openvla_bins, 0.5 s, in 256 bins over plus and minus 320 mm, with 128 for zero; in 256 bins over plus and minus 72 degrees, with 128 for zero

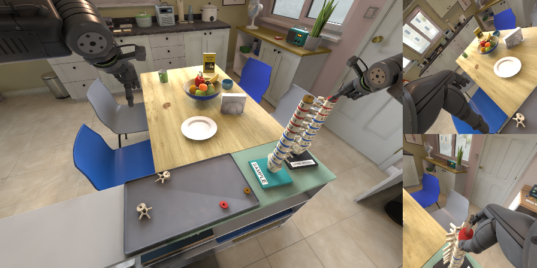R 490 -137 584, -27 38 88, 81 -41 42, 19, tips 13 17 105, 13 59 106, 6 37 57, -8 34 51, -18 34 46. L -189 -113 445, 0 72 69, 14 69 -71, 81, tips 13 10 103, 18 -89 104, 3 -90 105, -11 -90 102, -24 -88 86. Base. Head -8 44. Camera 664, 0 -72 -70

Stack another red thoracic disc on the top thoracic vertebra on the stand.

128 129 129 128 128 128 78 128 125 128 128 131 128 128 128 128 128 128 128 128 128 128 128 128 128 128 128 128 255 128 128 128 128 128 128 128 128 128 128 128 128 128 128 128 128 128 128 128 128
